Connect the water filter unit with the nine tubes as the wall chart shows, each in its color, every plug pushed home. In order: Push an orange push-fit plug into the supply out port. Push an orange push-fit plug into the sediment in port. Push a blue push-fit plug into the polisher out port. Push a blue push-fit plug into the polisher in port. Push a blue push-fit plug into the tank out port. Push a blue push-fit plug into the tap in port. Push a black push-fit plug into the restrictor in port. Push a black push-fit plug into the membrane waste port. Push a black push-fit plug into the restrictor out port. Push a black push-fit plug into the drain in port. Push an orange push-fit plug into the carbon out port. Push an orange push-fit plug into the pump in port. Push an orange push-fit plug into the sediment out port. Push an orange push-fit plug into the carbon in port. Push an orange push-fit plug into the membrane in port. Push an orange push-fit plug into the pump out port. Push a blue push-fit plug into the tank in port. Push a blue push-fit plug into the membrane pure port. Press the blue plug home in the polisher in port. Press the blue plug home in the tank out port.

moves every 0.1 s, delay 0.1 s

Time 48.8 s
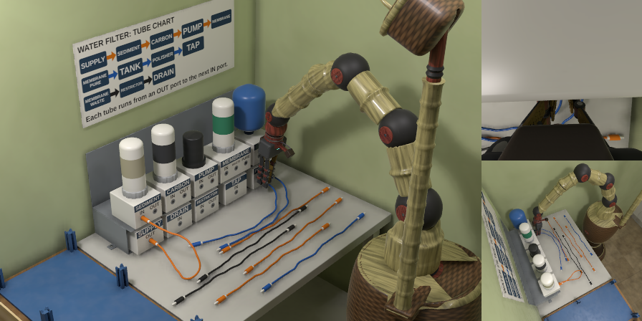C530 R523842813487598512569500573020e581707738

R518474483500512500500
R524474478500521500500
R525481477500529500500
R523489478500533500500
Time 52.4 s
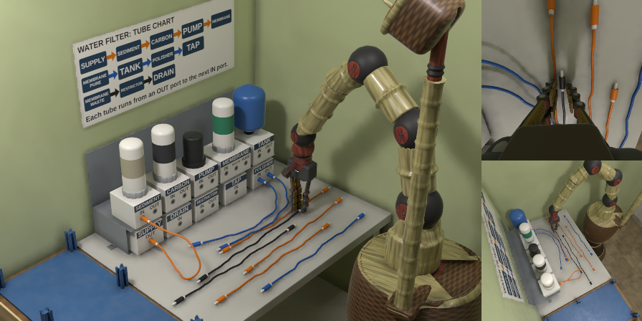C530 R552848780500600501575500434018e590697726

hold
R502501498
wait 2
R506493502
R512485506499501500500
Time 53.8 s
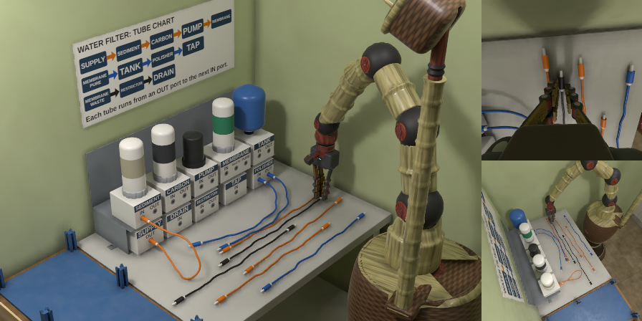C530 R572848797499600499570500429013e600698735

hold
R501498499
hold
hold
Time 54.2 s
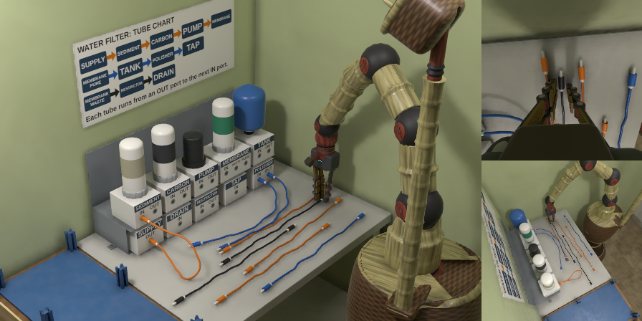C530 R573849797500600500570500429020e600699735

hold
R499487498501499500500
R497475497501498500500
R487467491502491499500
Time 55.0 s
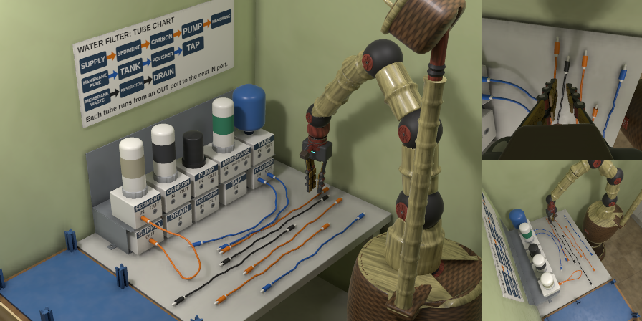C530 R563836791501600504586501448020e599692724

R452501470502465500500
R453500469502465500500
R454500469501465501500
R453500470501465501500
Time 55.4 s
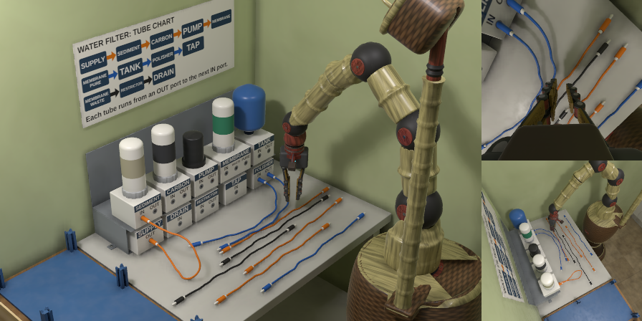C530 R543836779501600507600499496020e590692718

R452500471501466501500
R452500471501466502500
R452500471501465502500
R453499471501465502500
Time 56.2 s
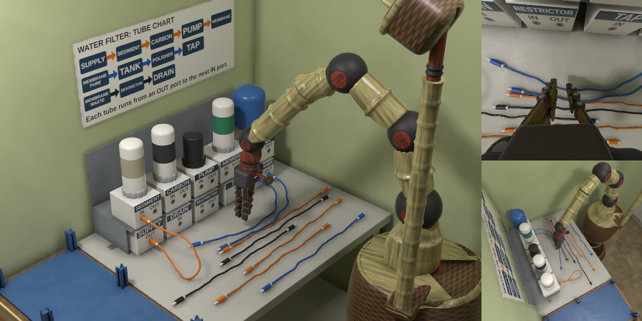C530 R501837754491599507555499583020e573696709

R453495471500465503500
R453494472500465503500
R454494472499466503500
R456493474499468503500
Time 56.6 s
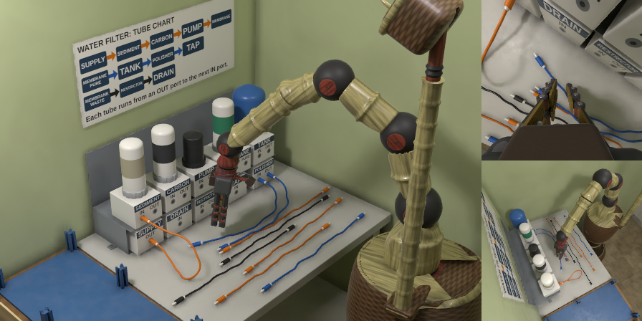C530 R481836741486599502508499600020e565699705

R461493476499471502500
R470494482499478502500
R481495488499485502500
R492497494499492502500
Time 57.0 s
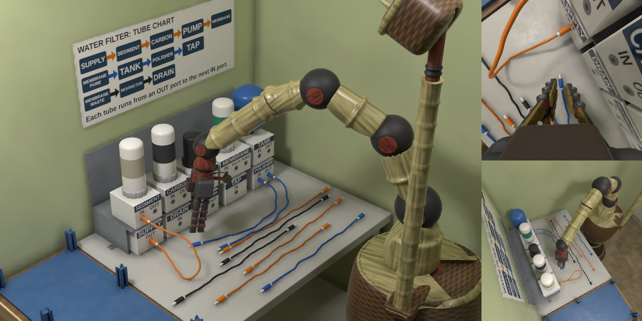C530 R464833731485599495467499594020e556704703

hold
hold
hold
hold
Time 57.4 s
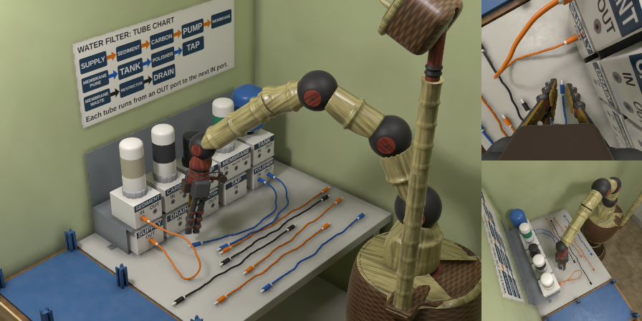C530 R462833729484598494460499592020e555705703

hold
R502498501
R502498502
hold
hold
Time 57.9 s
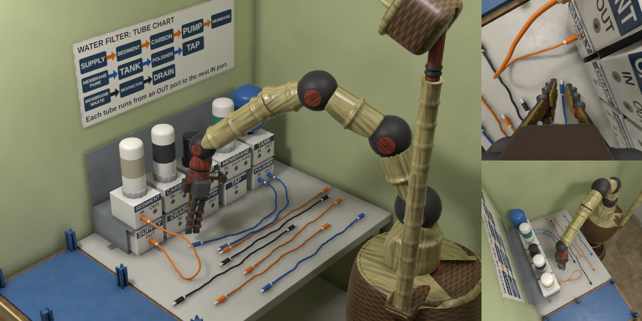C530 R462833729484598494460499592020e555705703

hold
R508506503500499500500
R514515505500497500500
R517523507499496500500
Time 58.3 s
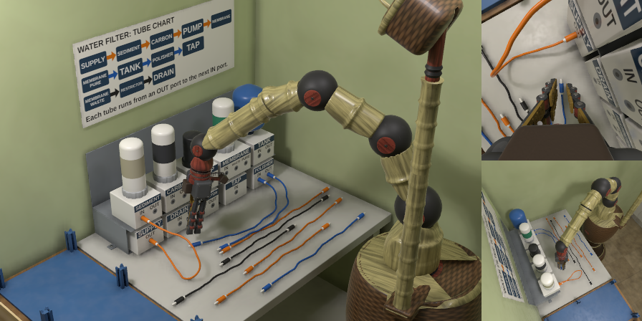C530 R463835730484598493459500591020e555705704

R516524507500497500500
R511523505500498500500
R506519501
R502513500
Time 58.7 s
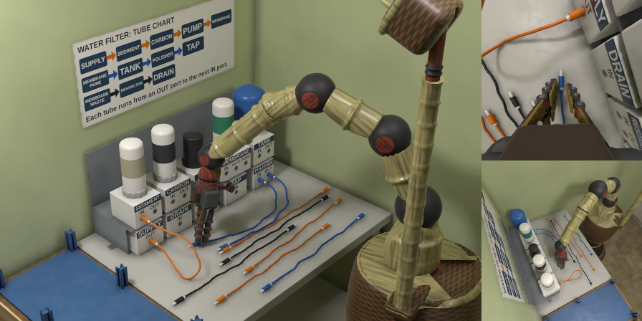C530 R468846733485598492455500590020e554709707

R501508500
R502504500
R502501500
hold
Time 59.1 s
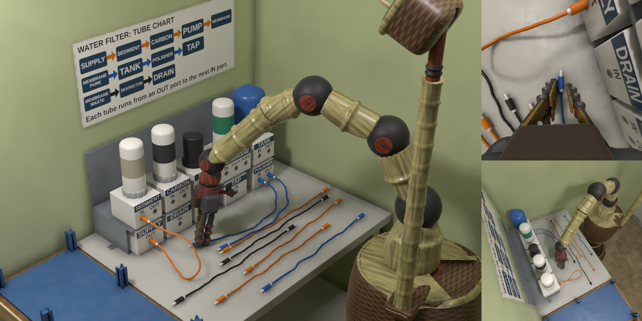C530 R468849732484598492455500590020e553711707

R502501500500500500480
hold
hold
hold
R501501501
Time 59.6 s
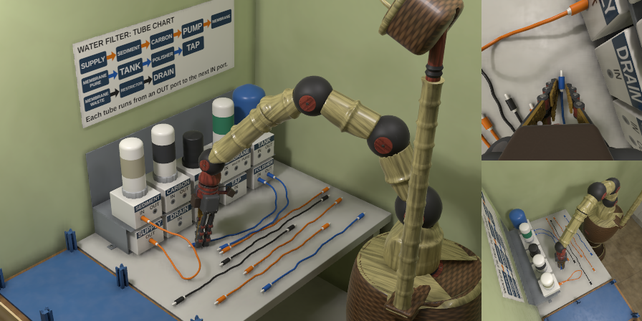C530 R469849732485598492456501590016e553711707

hold
hold
hold
hold
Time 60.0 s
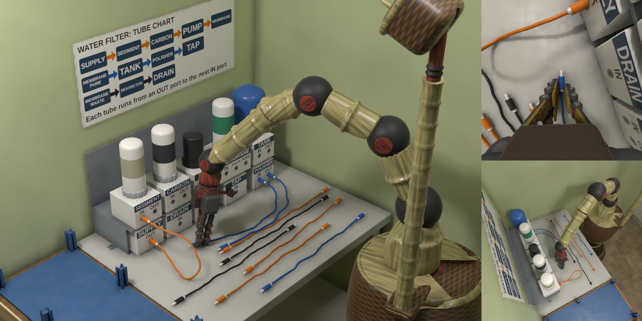C530 R469849732485598492456500590012e552711707

hold
hold
hold
R503490502501501500500
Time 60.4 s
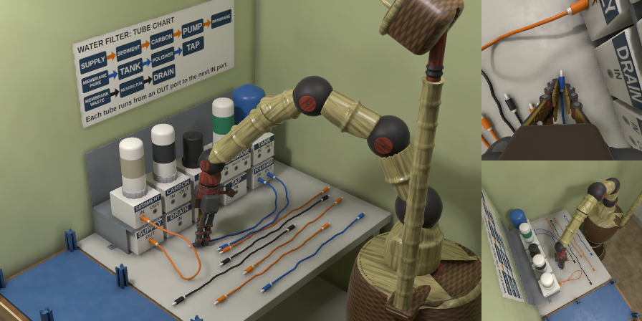C530 R468849732485598492455500590012e552711708

R505477504501503500500
R510460509500507500500
R518451516500511500500
R525449525500515500500
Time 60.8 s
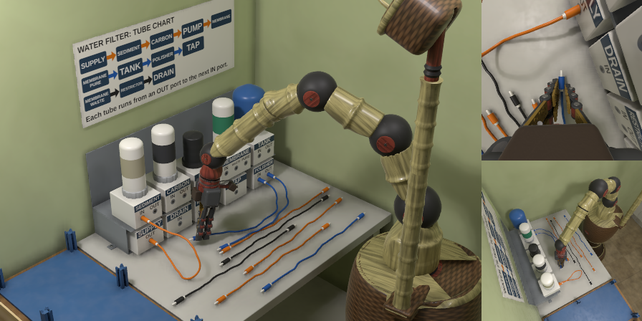C530 R470841734484599493460500592012e557706706

R532454532499518499500
R537462538499519499500
R540470542500519499500
R543479544501520499500
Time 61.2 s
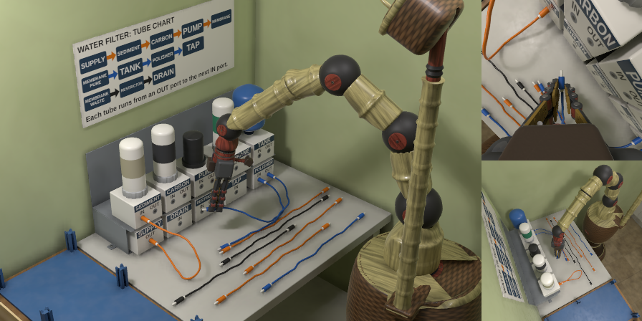C530 R482822747482598497483500599012e571695707

R546485545501520499500
R547490547500520499500
R547493548500519499500
R547495548500519499500
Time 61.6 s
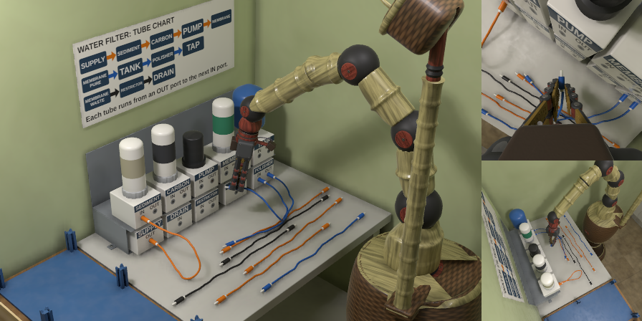C530 R501815766482598502512500599012e583690710

R547495547501519499500
R547494546501519499500
R546494546501519499500
R546494547501520499500
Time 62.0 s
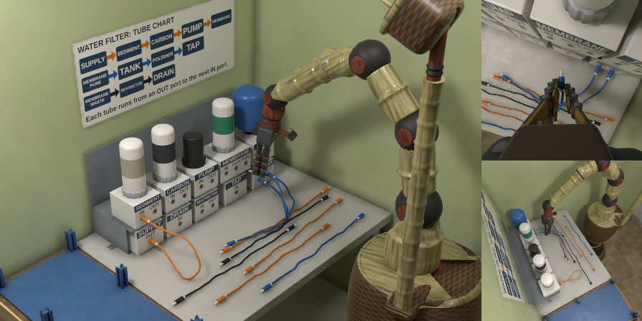C530 R520814786484598506539501592012e591688716

R545495547501519499500
R536500546500517499500
R524506544500514499500
R507512536501509499500
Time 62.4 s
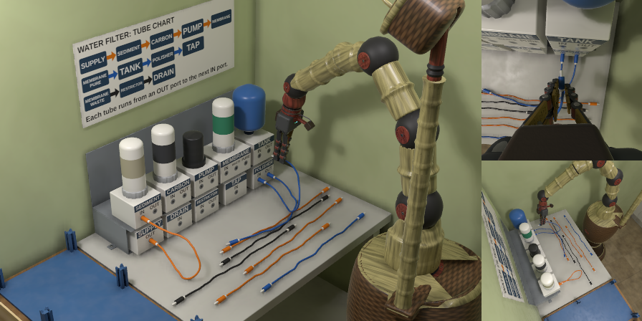C530 R537812805486599510562501579012e596689723

R495513525502505500500
R493508511
R497501501501500500500
hold
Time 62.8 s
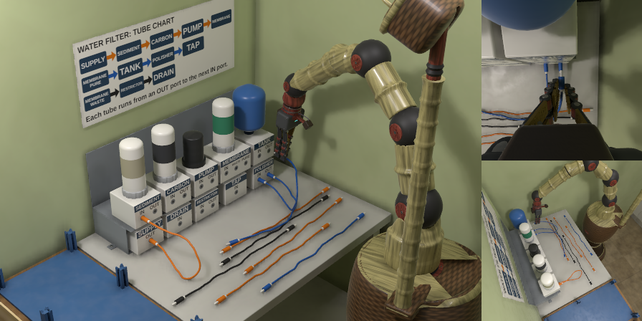C530 R538817817488599512569500572012e593695731

hold
hold
hold
R499499499
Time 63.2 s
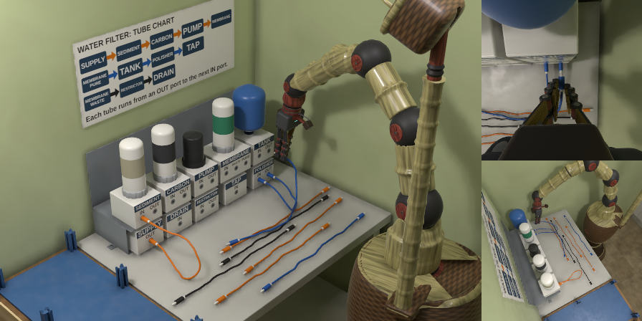C530 R538817817488599512569500573012e593695731

R499498498
R499498498
hold
hold
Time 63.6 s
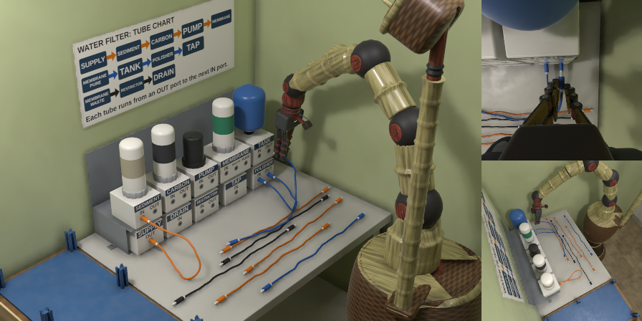C530 R537817817488599512569500573012e593695731

hold
R496497503
R492497507
R490497508
R491498507
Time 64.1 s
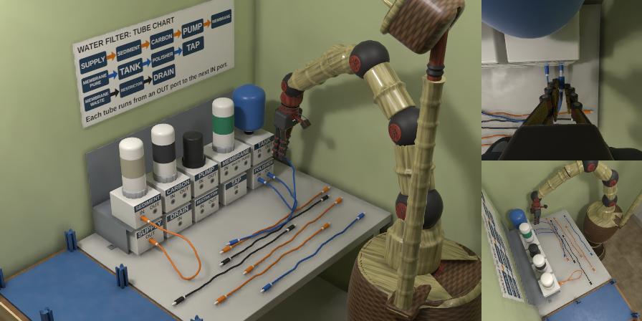C530 R536817819488599512569500573012e592696732

R492498506501500501500
R493498506
R491497508502500502500
R488497511503500503500
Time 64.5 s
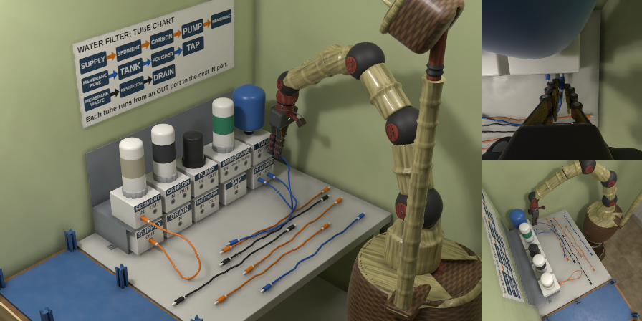C530 R533817821488599511569500573012e590698735

R486496513504500504500
R484496515505500505500
R485495515
R487495512
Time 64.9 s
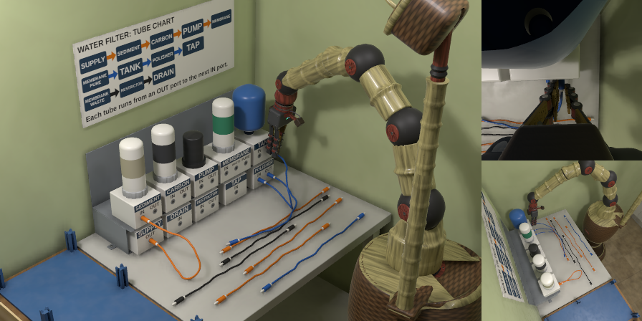C530 R531817823487598512569501573012e588700737

R492496507503500503500
R497497502502500501500
R501498498501500500500
R504498496500500500500
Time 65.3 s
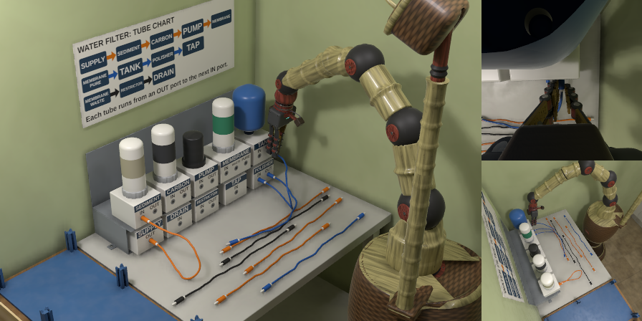C530 R531817823487598512568500573012e588700737

R504498495500500500500
hold
hold
R503498495500500500510
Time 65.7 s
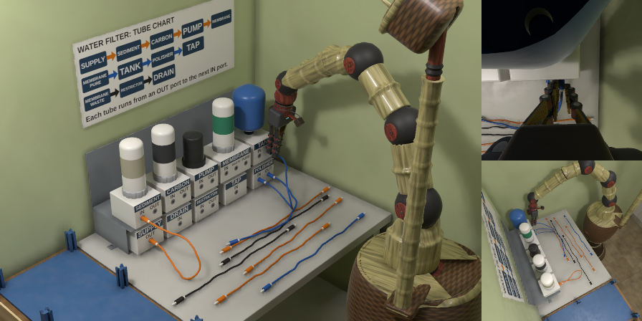C530 R531817823487598512568500573012e589698735

R504498495499500500508
R504498495499500499500
hold
hold
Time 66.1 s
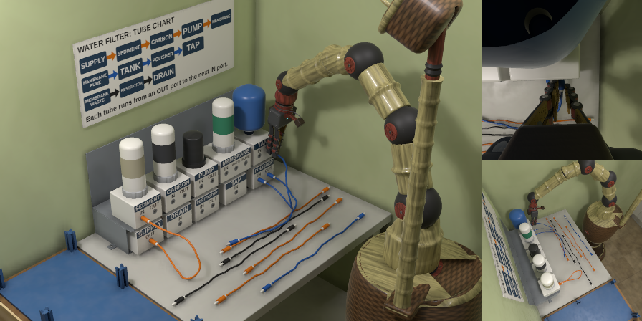C530 R531817823486598512569500573012e590698735

hold
R500497499
R502491496
R505482490500499500500
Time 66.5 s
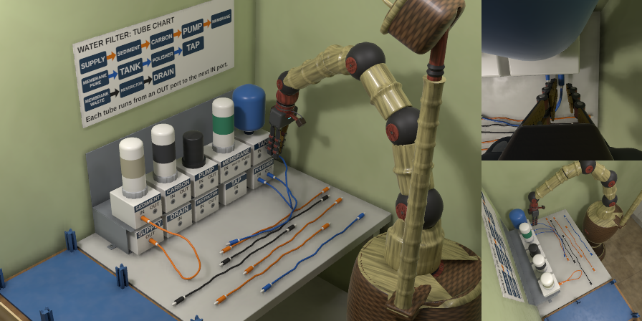C530 R532817821487598512569500573020e590698735

R504475478500495500500
R499476465500490500500
R488486455500484500500
R478498449500480500500
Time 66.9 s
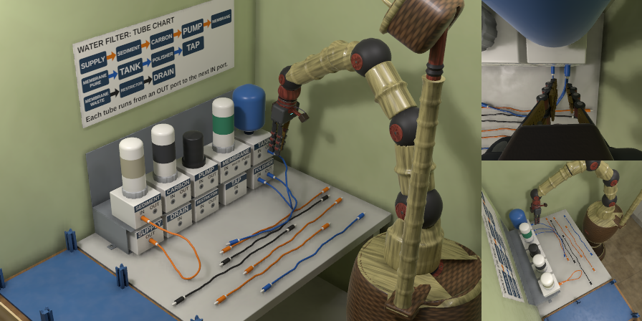C530 R533809814486598511563500578020e593692727

R473506446500479500500
R472506446499478500500
R473505446499478500500
R474505447499478500500
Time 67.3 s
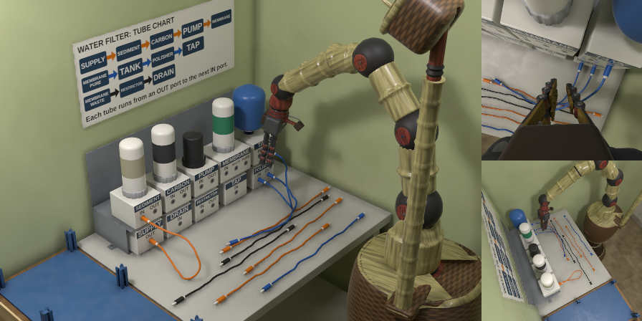C530 R522810792484598507537499593020e592688717

R474507447499477500500
R474508448499477501500
R474512448499477501500
R475516449499477501500
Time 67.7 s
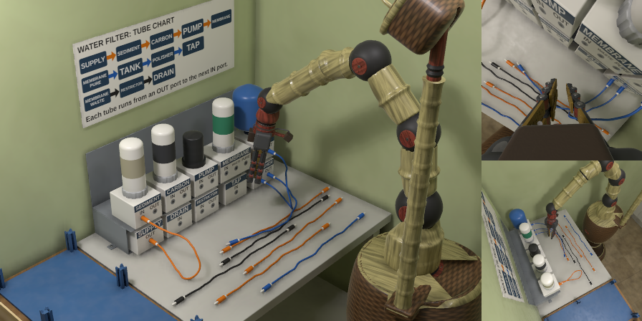C530 R511813769483599501505499600020e589687710

R475520450499477500500
R476522452500477500500
R477525455499478501500
R480525458499480501500
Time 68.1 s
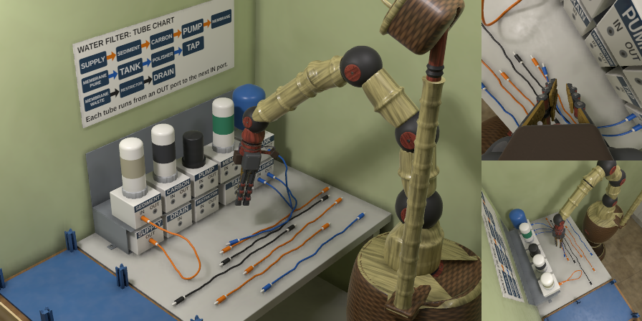C530 R500822748484599496471499596020e582690705

R484522467499483501500
R489517476499487501500
R495509488
R499502497500498501500
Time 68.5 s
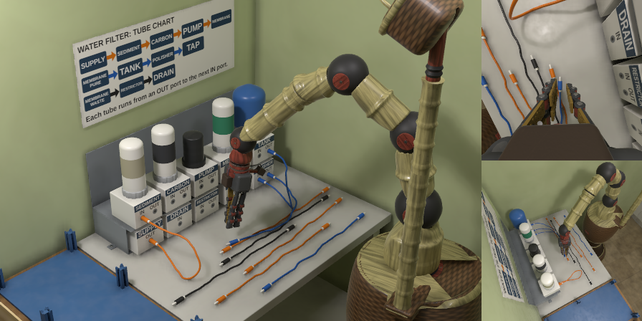C530 R492832733486599491448500586020e574694703

hold
R502498500
hold
hold
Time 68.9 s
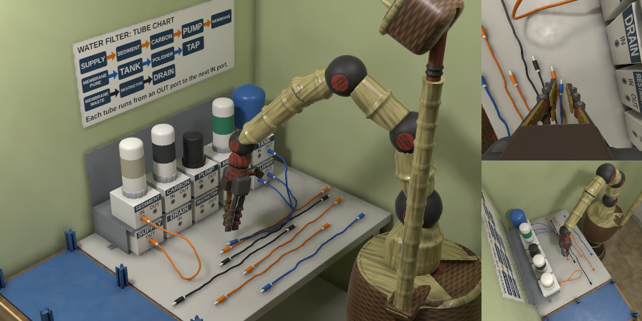C530 R492833732485598491447499585020e573695703

hold
R503498501
hold
hold
hold
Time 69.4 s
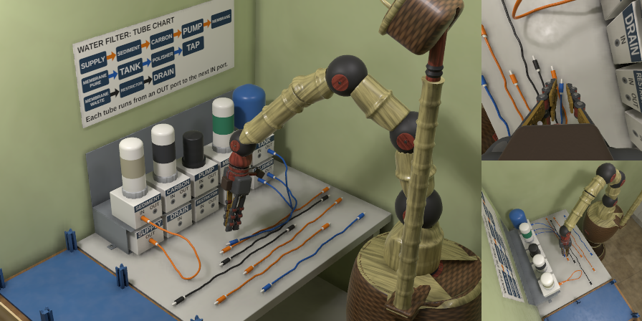C530 R492833732485598491447499585020e573695703

R506506502499502500500
R512515505499504500500
R516524506500505500500
R515526507500505500500
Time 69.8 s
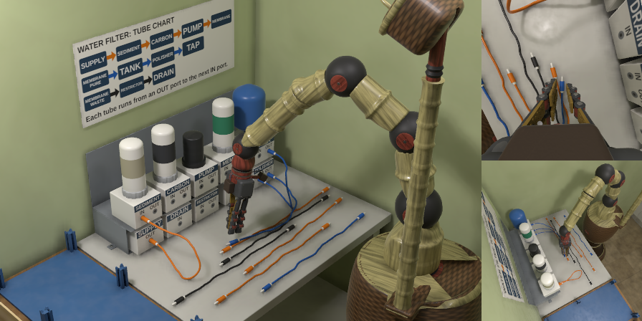C530 R495837734485598491450500587020e573696704

R510524504
R505519502
R502513500
R501509500
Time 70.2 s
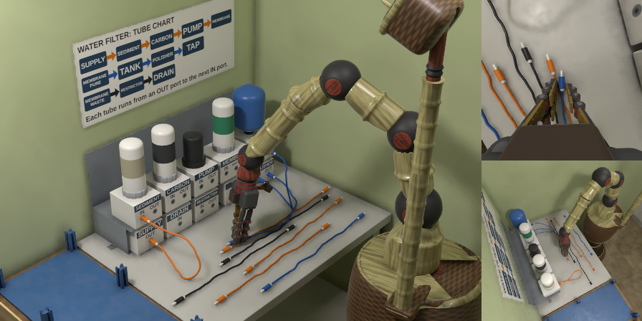C530 R498848735485598491453501588020e570700707

R501504500
hold
R501502500500501500480
hold
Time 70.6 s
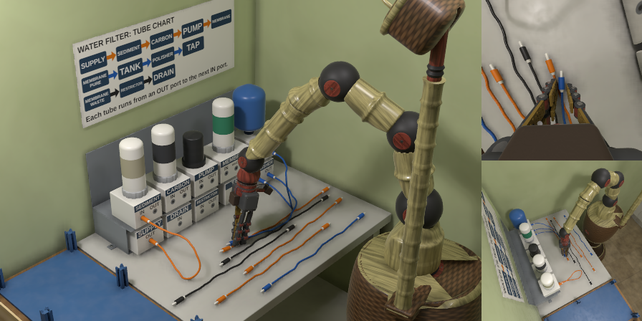C530 R498849735485598491453501588020e569701708

hold
hold
hold
hold
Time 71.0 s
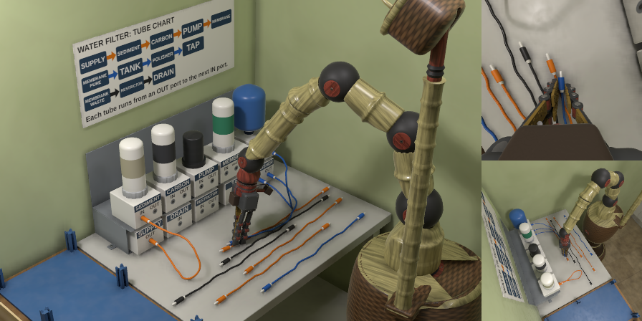C530 R498849735485598491454501589013e569701708

hold
hold
hold
hold
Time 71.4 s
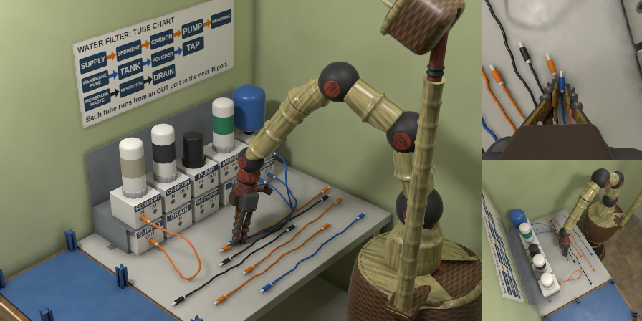C530 R498849735485598491454501589012e569701708

hold
hold
R502491503501502500500
R503480506501506500500
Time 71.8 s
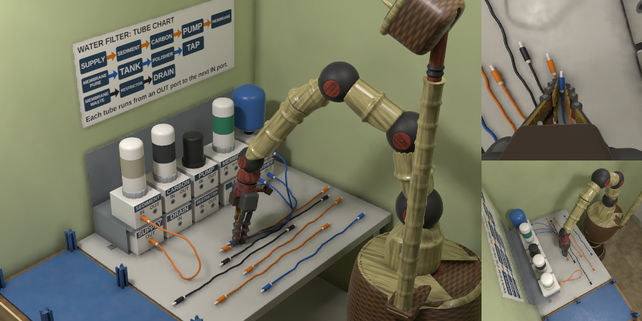C530 R498849735485598491454501589012e569701708

R507470515500516500500
R512467525500525500500
R515473535500531500500
R516483541500534499500
